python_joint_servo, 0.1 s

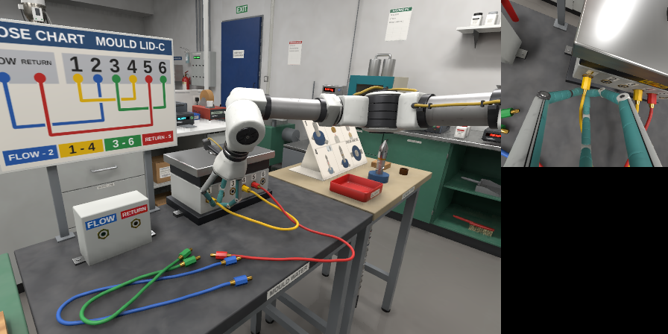R joints 82 4 -84 74 -131 84 -14, 666 126 74, 52 -6 -85, -10 -99 0, 7, tips 0 -9 201, 5 8 200, -7 9 201. Torso joints 371. Base. Camera 18 479 429, 77 -55 -32, -57 -82 4
arm.servo_j([1.430, 0.074, -1.465, 1.291, -2.291, 1.474, -0.249])
arm.gripper.move(0.007)
arm.move_thumb(0.000, -0.009, 0.201)
arm.move_index(0.005, 0.008, 0.200)
arm.move_middle(-0.007, 0.009, 0.201)
torso.move(0.371)
base.move(0.000, 0.000, 0.000)

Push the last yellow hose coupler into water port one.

arm.servo_j([1.433, 0.063, -1.459, 1.238, -2.297, 1.447, -0.280])
arm.gripper.move(0.000)
arm.move_thumb(0.000, -0.001, 0.197)
arm.move_index(0.006, -0.003, 0.199)
arm.move_middle(-0.005, 0.003, 0.200)
